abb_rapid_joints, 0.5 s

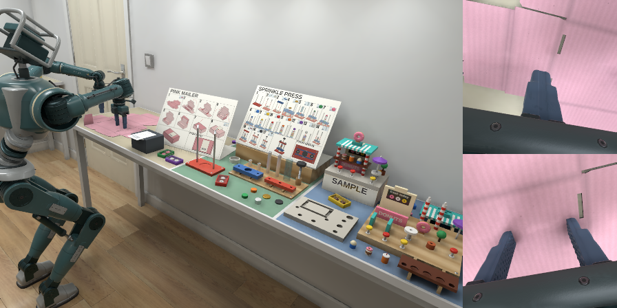R joints 101 2 -109 72 -73 76 -114, 494 39 15, 1 0 -100, 0 -100 0, 63. L joints 113 43 -114 96 -74 80 -132, 482 217 64, 0 0 -100, -1 -100 0, 0. Torso joints 257. Base. Camera -488 -1514 600, 74 55 -39, 62 -78 7
T_ROB_R: MoveAbsJ [101.5,1.7,-109.4,71.5,-73.1,75.9,-114.3], vmax, fine, tool0;
T_ROB_R: g_MoveTo 63.2;
T_ROB_L: MoveAbsJ [112.6,43.0,-114.3,96.3,-74.0,80.4,-132.0], vmax, fine, tool0;
T_ROB_L: g_MoveTo 0.0;
Set_torso [257.2];
Set_base [0.0,0.0,0.0];

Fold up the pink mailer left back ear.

T_ROB_R: MoveAbsJ [100.1,1.5,-110.3,71.3,-73.7,74.8,-114.1], vmax, fine, tool0;
T_ROB_R: g_MoveTo 63.7;
T_ROB_L: MoveAbsJ [102.6,36.1,-114.9,69.5,-73.9,77.5,-150.9], vmax, fine, tool0;
Set_torso [256.1];
Set_base [-0.1,0.0,0.0];
